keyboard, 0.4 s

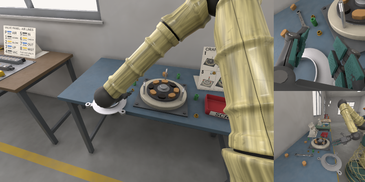R -66 457 590, 25 49 84, 62 58 -52, 49. Base. Camera 609, 0 62 78, 100 0 0

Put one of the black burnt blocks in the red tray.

> d64 r11 w34 k8 e11 j17
